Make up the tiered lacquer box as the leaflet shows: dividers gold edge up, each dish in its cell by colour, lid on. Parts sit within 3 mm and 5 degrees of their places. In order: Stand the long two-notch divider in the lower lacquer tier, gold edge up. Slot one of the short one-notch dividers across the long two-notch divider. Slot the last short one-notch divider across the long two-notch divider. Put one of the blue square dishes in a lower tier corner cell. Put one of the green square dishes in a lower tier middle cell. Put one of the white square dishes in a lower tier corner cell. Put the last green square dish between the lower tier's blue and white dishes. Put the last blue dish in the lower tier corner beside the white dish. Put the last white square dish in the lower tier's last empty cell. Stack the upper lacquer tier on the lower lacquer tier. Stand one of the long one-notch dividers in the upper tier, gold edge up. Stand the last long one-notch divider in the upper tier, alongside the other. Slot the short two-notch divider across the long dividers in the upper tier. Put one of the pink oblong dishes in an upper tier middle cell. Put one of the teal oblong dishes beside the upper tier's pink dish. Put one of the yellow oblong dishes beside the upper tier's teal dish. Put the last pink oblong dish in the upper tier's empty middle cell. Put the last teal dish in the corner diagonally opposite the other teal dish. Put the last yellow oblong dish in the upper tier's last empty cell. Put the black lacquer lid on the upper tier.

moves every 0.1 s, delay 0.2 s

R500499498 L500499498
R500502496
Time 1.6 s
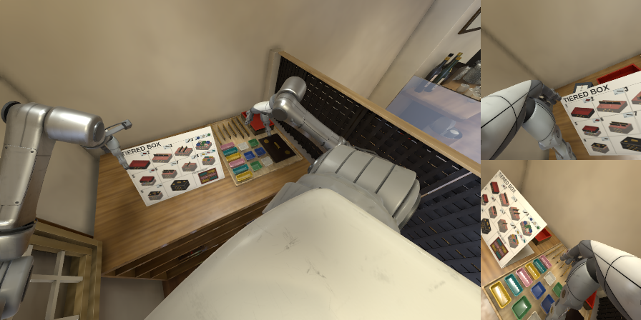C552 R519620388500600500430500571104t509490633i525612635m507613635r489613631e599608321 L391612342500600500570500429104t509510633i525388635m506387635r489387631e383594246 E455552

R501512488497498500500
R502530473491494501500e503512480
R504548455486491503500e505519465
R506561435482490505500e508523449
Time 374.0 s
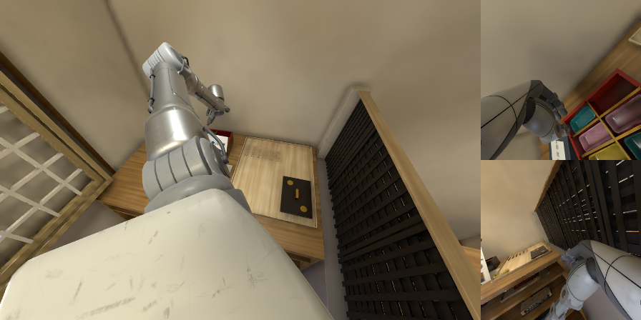C549 R536660201464552577586486550104t509490633i525612635m506613635r489613631e454607145 L457646456458589483493477403016t516466634i525434635m506435635r489457571e447541375 E564548

L543498466498492489500
L544498466499492489500
L544499465499492490500
L543499465499492490500
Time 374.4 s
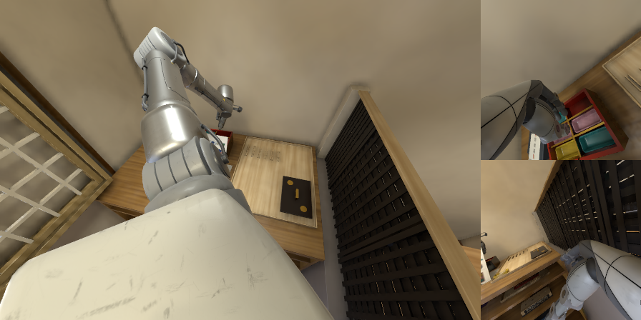C549 R536660201464552577586486550104t509490633i525612635m506613635r489613631e454607144 L476645441474594478500477403016t516466634i525434636m506435635r489457571e445534373 E564548

L543499465500493489500
L544499466500493490500
L541500468500493491500
L537501471500494492500
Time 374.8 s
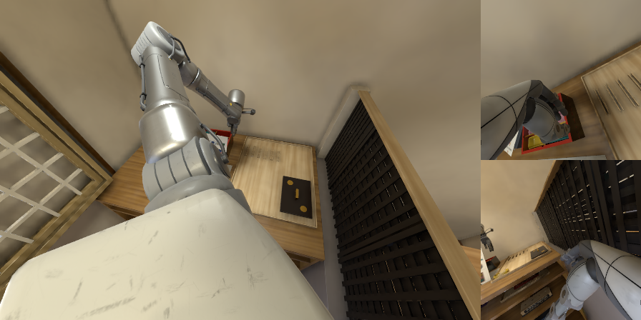C549 R536660201464552577586486550104t509490633i525612635m506613635r489613631e454607145 L495645426490597476508477403016t516466634i525434636m506435635r489457571e445533373 E564548

L530503476500496493500
L523505481500497494500
L513504489e506504503
Le503499501
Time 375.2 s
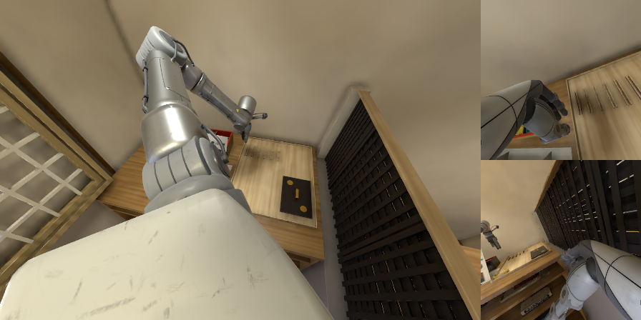C549 R536660201464552577586486550104t509490633i525612635m506613635r489613631e454607145 L509647416502597477512477404016t516466634i525434636m506435635r489457571e446536374 E564548

hold
hold
hold
hold
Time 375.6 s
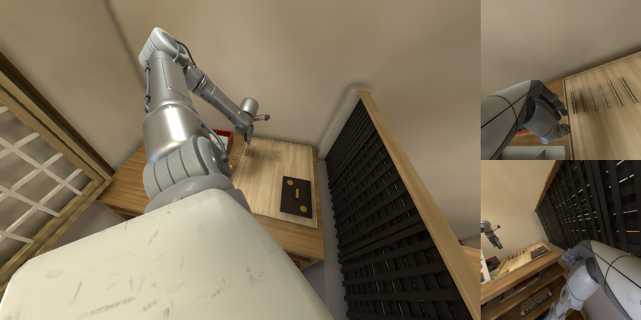C549 R536660201464552577586486550104t509490633i525612635m506613635r489613631e454607144 L510647415503597476512476404016t516466634i525434635m506435635r489457571e447536375 E564548

hold
L500499498
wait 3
B498497499
B491487495
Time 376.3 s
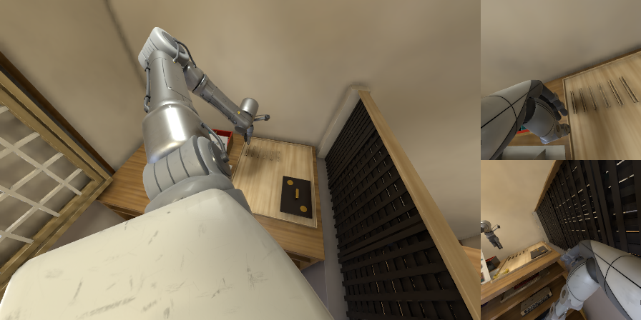C549 R536660201464552577586486550104t509490633i525612635m506613635r489613631e454607145 L510647415503597476512476404016t516466634i525434636m506435635r489457571e447536375 E564548

B481475491
B473465487
B468460485
B468460486
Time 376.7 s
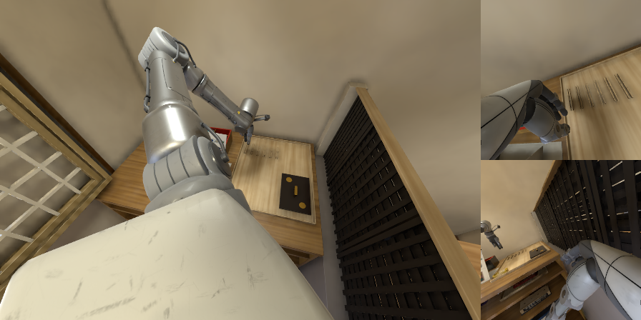C549 R536659199464553577586486550104t509490633i525612635m506613635r489613631e452607138 L510648413503597476512476404016t516466634i525434636m506435635r489457571e447535369 E564548

B472464488
B480474490
B490487494
hold
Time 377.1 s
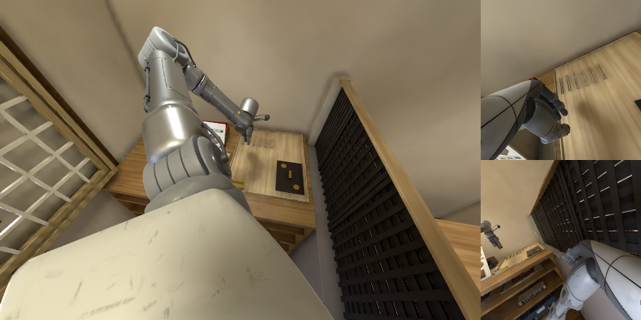C548 R536660202464552578586485550104t509490633i525612635m506613635r489613631e453607146 L510646416503597477512477404016t516466634i525434636m506435635r489457571e448536376 E564548

hold
hold
hold
hold
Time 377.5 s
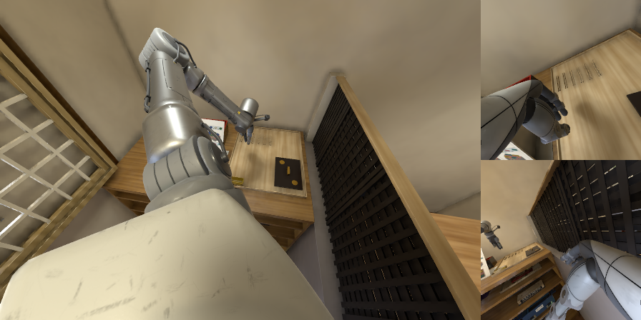C549 R536660201464552577586486550104t509490633i525612635m506613635r489613631e453607144 L510648415503597476512476404016t516466634i525434635m506435635r489457571e447536374 E564548

hold
hold
hold
hold
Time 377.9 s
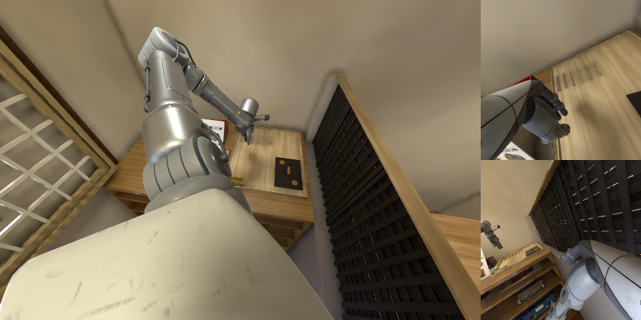C549 R536660201464552577586486550104t509490633i525612635m506613635r489613631e454607145 L510647415503597477512476404016t516466634i525434636m506435635r489457571e447536375 E564548

L494499489500502500500t500499500i501500500m501500500
L487498477500503500500t500498500
L481498468500505500500
L477499464500507500500
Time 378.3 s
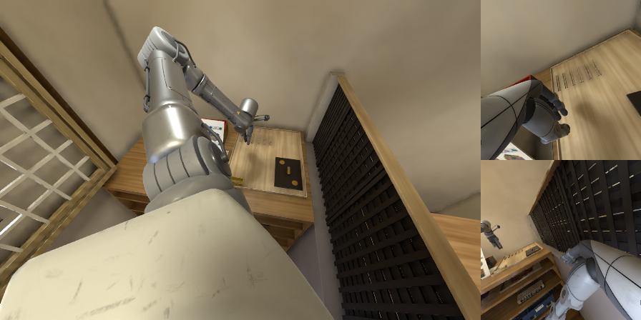C549 R536660200464552577586486550104t509490633i525612635m506613635r489613631e453607144 L508647412502597476510476403015t516466634i526434635m507435635r489457571e445533373 E564548

L475502460500508500500
L474505458499508500500
L474511458499508500500
L476517461499509500500
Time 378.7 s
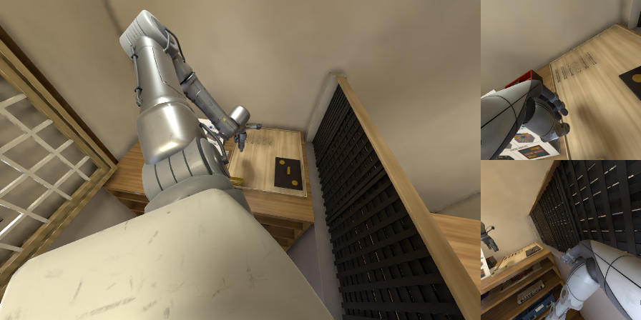C549 R536660201464552577586486550104t509490633i525612635m506613635r489613631e454607145 L498648397500597477500477403014t516464634i526434636m507435635r489457571e442525370 E564548

L482527470499509500500
L488535480499507500500
L494536491499506500500
L499533497499505499500
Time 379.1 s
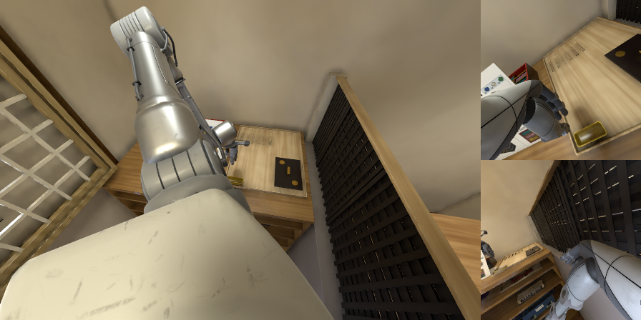C549 R536660201464552577586486550104t509490633i525612635m506613635r489613631e454607145 L489657382497597477488477404014t516464634i526434636m507435635r489457571e440530371 E564548

L501528498499504500500
L501522499500502500500
L501511499
L501503499
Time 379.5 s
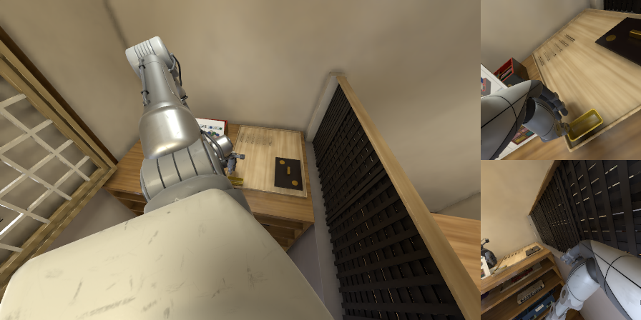C549 R536660201464552577586486550104t509490633i525612635m506613635r489613631e454607144 L488671380495597476481475405014t516464634i526434636m507435635r489457571e440542373 E564548

hold
L500499499
L499501499
L498509501
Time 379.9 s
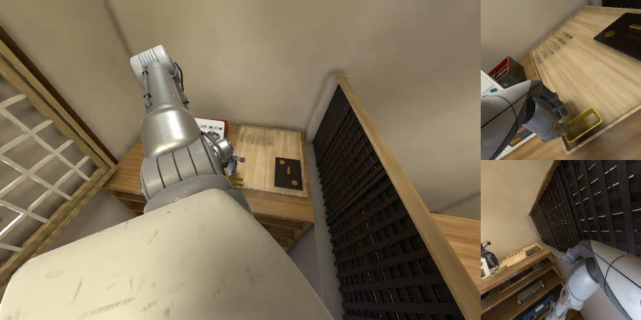C549 R536660201464552577586486550104t509490633i525612635m506613635r489613631e454607145 L488673381496597476481476405014t516464634i526434636m507435635r489457571e440543373 E564548

L496518501
L497521500
L500518500
L501509500501499500500
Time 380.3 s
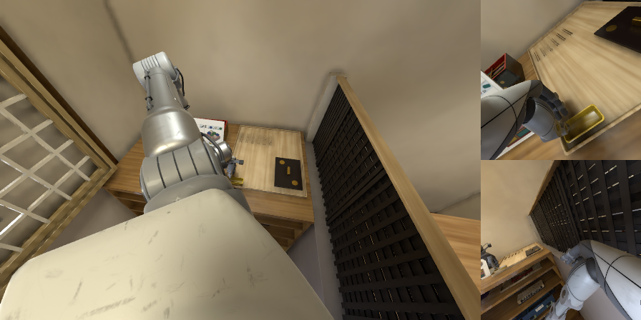C549 R536660201464552577586486550104t509490633i525612635m506613635r489613631e454607145 L486680381495597476481476405014t516464634i526434636m507435635r489457571e440549373 E564548

L501502499e504502502
Le503499502
hold
Lt501493500i500503500m499505500
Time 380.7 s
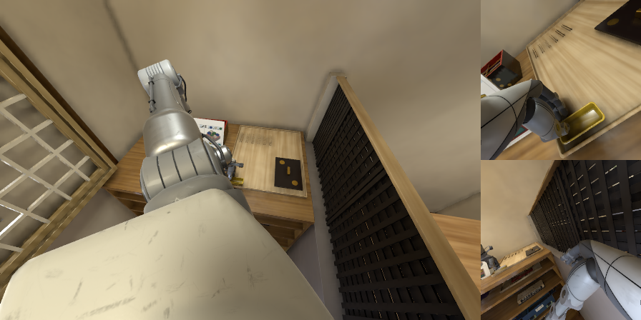C549 R536660201464552577586486550104t509490633i525612635m506613635r489613631e454607145 L487683381496597477482476405014t516464634i526434636m507435635r489457571e441552374 E564548

Li499505499m499506498
Lt501493500i499505499m499506498
Lt501496499i499506498m500507497
Lt501495498i499505498m500506497
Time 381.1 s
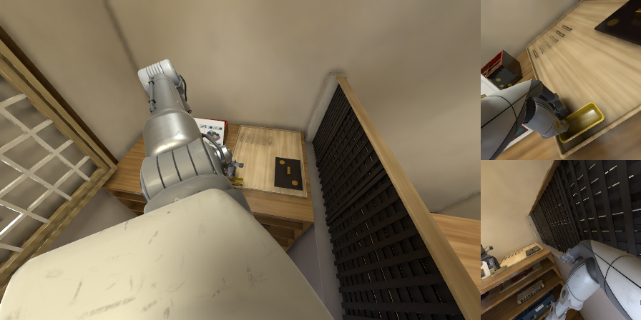C549 R536660201464552577586486550104t509490633i525612635m506613635r489613631e454607145 L487683381496597477482476405003t517458635i525439635m506440634r489457571e441552374 E564548

Lt501494498i499505499m500507497
Lt502491497i499504499m500507496
Lt502489497
Lt503487496i499506498m499507496
hold
